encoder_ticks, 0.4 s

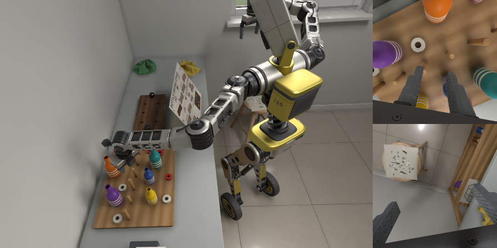R joints 118 41 -104 81 -70 97 -141, 498 -238 362, 0 0 -100, 0 100 0, 110. L joints 85 121 -97 70 -78 69 -31, 110 742 178, 18 9 -98, 39 -92 -2, 34. Torso joints 417. Base. Camera -506 743 1003, 62 -31 -73, -49 -87 -5
3386,2510,860,2964,1249,3156,438,110,3011,3426,942,2844,1158,2838,1699,34,417,0,0,2048

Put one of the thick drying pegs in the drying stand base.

3385,2511,860,2966,1248,3154,439,110,3061,3425,872,2788,1160,2803,1735,34,419,0,0,2048
